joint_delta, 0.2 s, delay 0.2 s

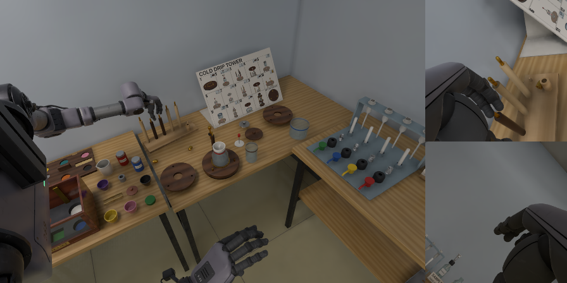R joints -35 12 138 145 8 -149, 399 -185 339, 87 -8 -49, 50 20 84, 96, tips 15 -12 123, 26 105 124, 5 106 125, -16 106 122, -40 102 103. L joints -8 51 86 22 -55 55, 424 650 194, 0 -1 -100, -69 -72 1, 36, tips 15 -21 124, 23 -73 125, 5 -72 126, -11 -40 66, -27 -38 60. Torso joints 548. Base. Camera 267 -386 925, 28 67 -69, 88 -47 -10

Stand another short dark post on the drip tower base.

R499501500499500501500 L654445332439460499501t500500500i500500500m500500500r500500500l500500499
